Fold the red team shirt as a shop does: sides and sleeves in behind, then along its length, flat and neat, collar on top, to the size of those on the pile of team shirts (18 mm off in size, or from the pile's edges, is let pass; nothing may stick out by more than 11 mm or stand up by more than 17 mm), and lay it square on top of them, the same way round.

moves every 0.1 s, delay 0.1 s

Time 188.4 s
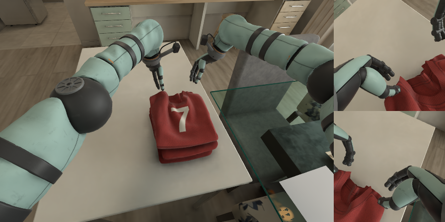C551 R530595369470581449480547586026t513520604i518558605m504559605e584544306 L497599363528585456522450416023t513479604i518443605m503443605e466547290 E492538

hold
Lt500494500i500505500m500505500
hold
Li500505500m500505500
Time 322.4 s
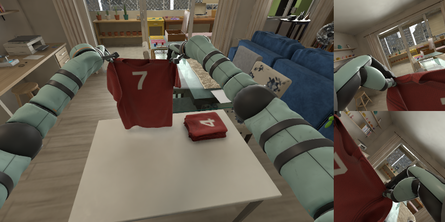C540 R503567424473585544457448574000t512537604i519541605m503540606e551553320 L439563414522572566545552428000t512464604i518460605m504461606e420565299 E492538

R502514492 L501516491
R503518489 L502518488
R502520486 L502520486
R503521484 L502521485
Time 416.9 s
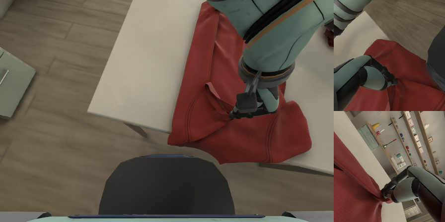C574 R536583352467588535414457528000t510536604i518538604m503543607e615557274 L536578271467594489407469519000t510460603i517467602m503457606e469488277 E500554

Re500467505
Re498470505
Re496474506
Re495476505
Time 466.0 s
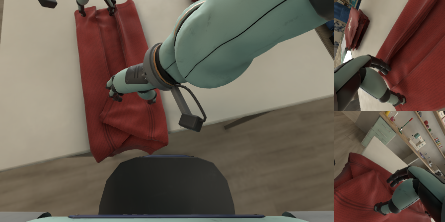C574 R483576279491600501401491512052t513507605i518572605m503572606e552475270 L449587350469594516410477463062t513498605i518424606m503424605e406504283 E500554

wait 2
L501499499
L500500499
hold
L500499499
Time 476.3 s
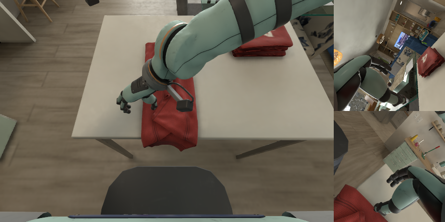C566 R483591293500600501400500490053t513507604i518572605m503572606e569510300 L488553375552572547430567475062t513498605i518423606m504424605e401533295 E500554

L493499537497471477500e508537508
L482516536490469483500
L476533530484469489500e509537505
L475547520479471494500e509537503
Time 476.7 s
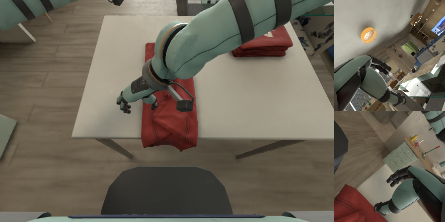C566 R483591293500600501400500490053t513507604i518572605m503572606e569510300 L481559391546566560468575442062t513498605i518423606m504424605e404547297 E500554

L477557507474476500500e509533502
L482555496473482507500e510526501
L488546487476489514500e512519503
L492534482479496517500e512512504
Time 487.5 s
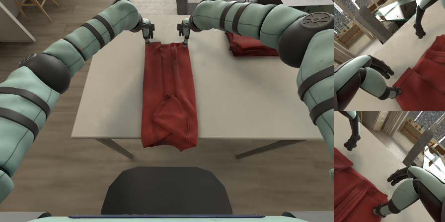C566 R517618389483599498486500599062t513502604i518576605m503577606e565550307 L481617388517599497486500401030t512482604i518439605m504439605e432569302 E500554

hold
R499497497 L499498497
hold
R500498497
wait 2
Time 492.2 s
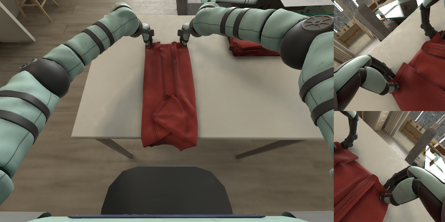C566 R518621387483599498485500599010t513528605i518551605m503550605e567551307 L480621387518598497487500401010t513472605i518449606m504448605e431571301 E500554

R501500496t500507500i500494500m500494500 L499501496t500494500i500507500m500505500
R501500496t500506500i500494500m500494500 L500500497i500507499m500505500
Rt500507499i500493499m500493499 Lt499493499i500507498m500506499
Rt500508499i500493499m500492499 Lt499492499i500507498m500506500
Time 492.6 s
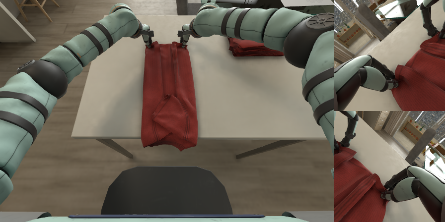C566 R518621386483599498485500599000t513533606i518546606m503546607e568550307 L480621386518598498487500401000t514467606i518455606m504454606e430572301 E500554

Rt500505498i499496499m500496498 Lt499497499i499503499m500506499
Rt502522491i498486494m501492495 Lm500506499
Rt505539480i496475487m502485491 Lt500486496i498510497m500505498
Rt507548469i495469480m502481489 Lt502469487i497519491m501509495
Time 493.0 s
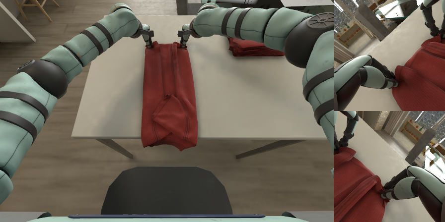C566 R518621386483599498485500599000t513534606i520543606m503543606e568550307 L480621386518598498487500401000t513468606i518457606m503459606e430572301 E500554

Ri494471482 Lt505455474i496528483m501514491
Ri495470481 Lt506453469i495531480m501515490
R500499499 Lt506456470
hold
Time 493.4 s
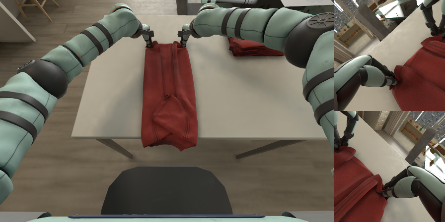C566 R518621386483599498485500599000t512537605i518543606m503540606e568550307 L480621386518598498487500401000t514463605i519457606m504463604e429572301 E500554

hold
Lm501510493
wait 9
R500497497 L499498497
R500494496 L499495497
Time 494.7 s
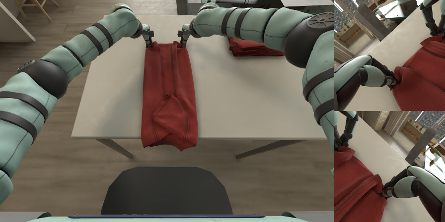C566 R518621386483598498485500599000t513537605i518543606m503540606e568550307 L480621385518598497487500401000t513461605i519457606m504463603e429572301 E500554

R500490495 L500490496
R500485494 L500486494501500501500
R500482491501501501500 L500482491
R500480489m502486490 L501480489502500500500
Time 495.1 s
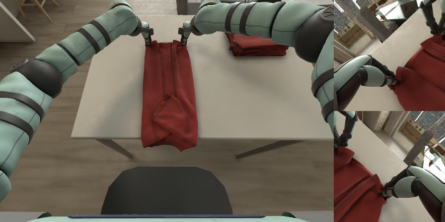C566 R518617384483598498486500599000t513537605i518543606m503539605e571546307 L480617384517599498487501401000t513461605i519457606m504463603e427571300 E500554

R501478488502500500500 L500479488502500500500
R500478487503500500500 L500479487502500500500
R500479485502500500500 L501478486503500500500
R500480485502500500500 L500479486503500500500
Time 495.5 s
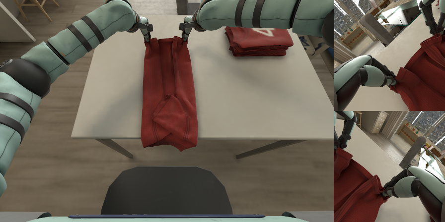C566 R518608379482598502486496599000t512538605i518543606m503539605e576538306 L480608379517599502487504401000t513461605i519457606m504464603e421570299 E500554

R500482485503500500500e508485496 L500482485503500500500
R501483484504500500500 L501483485503500499500
R501483484504500500500 L501484484503501500500
R500485483503500500500 L501485483504501500500
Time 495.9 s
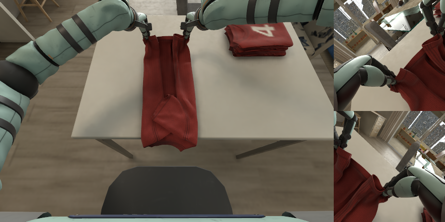C566 R518600373482598508486490599000t512538605i518543606m503539605e583530303 L481600372517598508486510401000t513460605i519457606m504464603e413568297 E500554

R501485482504500500500 L500485483504500500500
R501485482504499500500 L500485482504500500500
R501486481504499500500 L501486481504500500500
R501487481504500500500 L501487481504500500500
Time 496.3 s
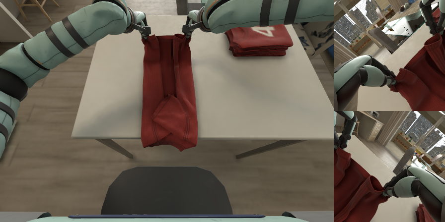C566 R518594365482597514486483598000t512538605i518543606m503539605e589527300 L481594365517597515487517402000t513460604i519457606m504464603e408568295 E500554

R500488481504500500500 L501488481504500500500
R500490482503500500500t508543471 L501489482503500500500t507459472
R501492484503500500500 L501491484503500500500e494497498
R500493486503500500500 L500494487
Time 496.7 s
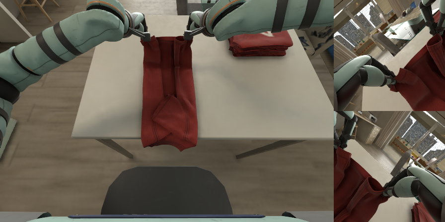C566 R519590359482597519486478597000t512538605i518543606m503539605e593526298 L481590358517597520487522403000t513460604i519457606m504464603e406568293 E500554

R500495490 L500496491501500500500
R500497494 L500496494501500500500
R500498497 L500497496
R500498498
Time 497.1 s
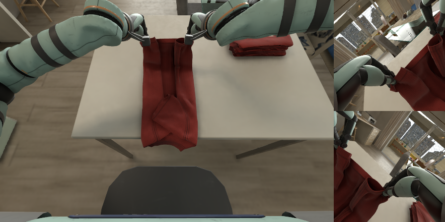C566 R519588355482596521486476596000t512538605i518543606m503539605e595525297 L481589355517596522487524404000t513460604i519457606m504464603e404567293 E500554

hold
hold
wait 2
R500499500 L501499500
hold
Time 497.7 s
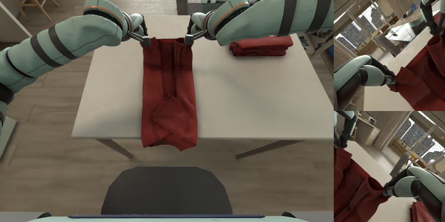C566 R519588355482596521486477596000t512538605i518543606m503539605e595525297 L481589355517596522487524404000t513460604i519457606m504464603e404567293 E500554

L500499499
hold
hold
hold
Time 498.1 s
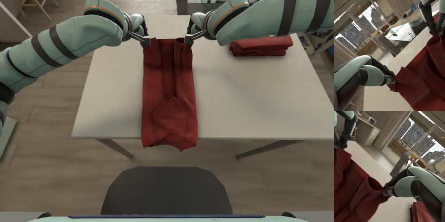C566 R519588356482596521486477596000t512538605i518543606m503539605e595525297 L481589355517596522487524404000t513460604i519457606m504464603e404567293 E500554

hold
hold
hold
hold
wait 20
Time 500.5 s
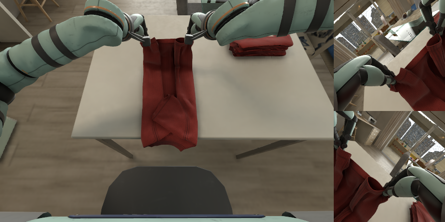C566 R519588356482596521486477596000t512538605i518543606m503539605e595525297 L481589355517596522487524404000t513460604i519457606m504464603e404567293 E500554

hold
hold
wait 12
Li494530481
hold
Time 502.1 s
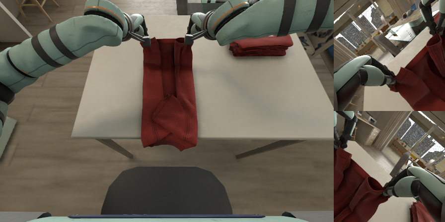C566 R519588356482596521486477596000t512538605i518543606m503539605e595525297 L481589355517596522487524404000t513460604i519457606m504464603e404567293 E500554

hold
hold
hold
hold
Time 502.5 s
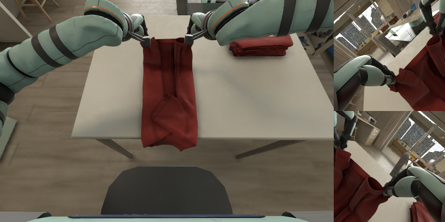C566 R519588356482596521486477596000t512538605i518543606m503539605e595525297 L481589355517596522487524404000t513460604i519457606m504464603e404567293 E500554

hold
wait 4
B499500500
B497500500
B496500500
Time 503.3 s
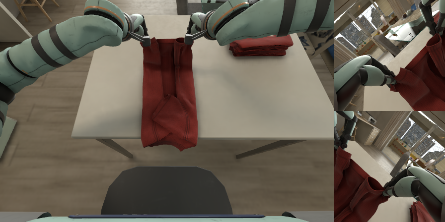C566 R519589355482596521486477596000t512539605i518543606m503539605e595525297 L481589355517596521487524404000t513460604i519457606m504464603e404567292 E500554

R500498498501500500500 B495500500
B494500500
B493500500
B492500500
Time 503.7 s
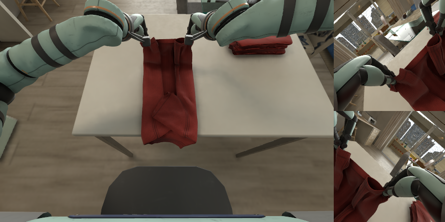C566 R519589356482596521486476596000t512539605i518543606m503539605e595525297 L481589355517596522487524404000t513460604i519457606m504464603e404567293 E500554

B490499500
B489499500
B489500500
B488500500
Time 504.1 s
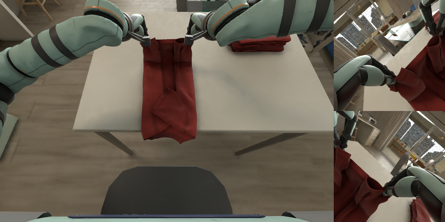C566 R519589356482596521486476596000t512539605i518543606m503539605e595525297 L481589355517596522487524404000t513460604i519457606m504464603e404567293 E500554

B487500500
B486500500
B485499500
B485499500
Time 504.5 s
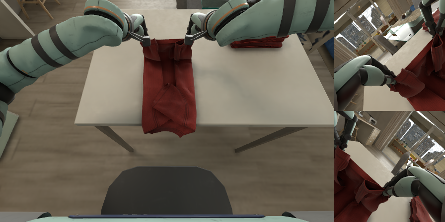C566 R519589356482596521486476596000t512539605i518543606m503539605e595525297 L481589355517596521487524404000t513460604i519457606m504464603e404567293 E500554

R501498498 B485499500
B484500500
B483500500
B483499500
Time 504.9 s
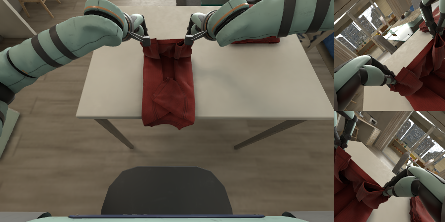C566 R519589355482596521486476596000t512539605i518543606m503539605e595525297 L481589355517596521487524404000t513460604i519457606m504464603e404567293 E500554

B483499500
B483500500
B484500500
B484499500
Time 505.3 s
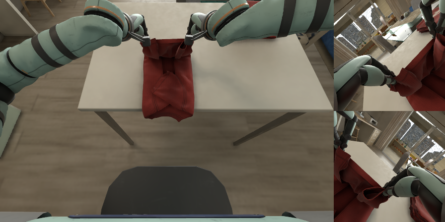C566 R519589356482596521486476596000t512539605i518543606m503539605e595525297 L481589355517596522487524404000t513460604i519457606m504464603e404567293 E500554

B484499500
B484500500
B484500500
B485499500
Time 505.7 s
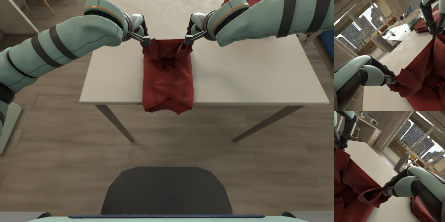C566 R519589356482596521486476596000t512539605i518543606m503539605e595525297 L481589355517596522487524404000t513460604i519457606m504464603e404567293 E500554

B485499500
B486500500
B487500500
B488500500
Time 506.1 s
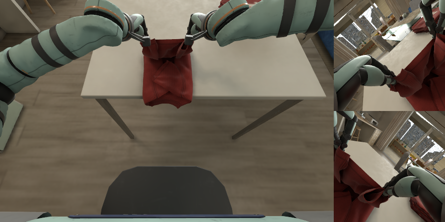C566 R519589356482596521486476596000t513539605i518543606m503539605e595525298 L481589355517596522487524404000t513460604i519457606m504464603e404567293 E500554

B489500500
B489499500
B490499500
B492500500
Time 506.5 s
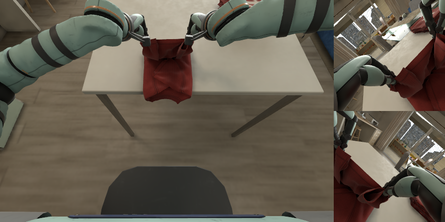C566 R519589356482596521486476596000t513539605i518543606m503539605e595525297 L481589355517596521487524404000t513460604i519457606m504464603e404567293 E500554

B493500500
B494500500
B495500500
B496500500
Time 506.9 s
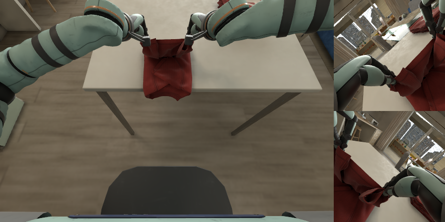C566 R519589356482596521486476596000t513539605i518543606m503539605e595525297 L481589355517596522487524404000t513460604i519457606m504464603e404567293 E500554

B497500500
hold
hold
hold
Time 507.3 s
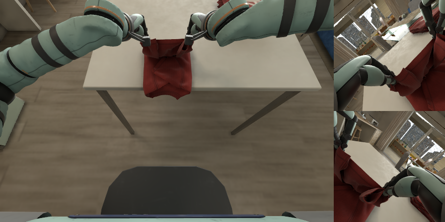C566 R519589356482596521486476596000t513539605i518543606m503539605e595525297 L481589355517596522487524404000t513460604i519457606m504464603e404567293 E500554

hold
hold
hold
hold
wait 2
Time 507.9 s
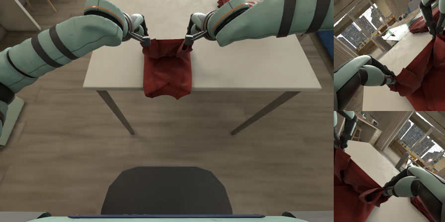C566 R519589356482596521486476596000t513539605i518543606m503539605e595525297 L481589355517596522487524404000t513460604i519457606m504463603e404567293 E500554

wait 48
R500499497501500500500 L500499497501500500500
R500500494503500500500 L500500494503500500500
R500501491505500500500 L500501491505500500500
R500502489507500500500 L500501489507500500500
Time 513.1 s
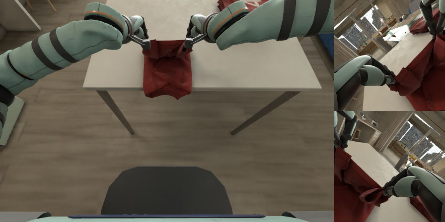C566 R519589354482595525486472595000t513539605i519543606m503539605e596527296 L481590353517595526486528405000t513460604i519457606m504463603e403569291 E500554

R499504486509500500500 L499504486509500500500i494530481
R499506484511500500500 L499506484511500500500
R499508483512500500500 L499507483511500500500
R499508483511500500500 L499507484511500500500
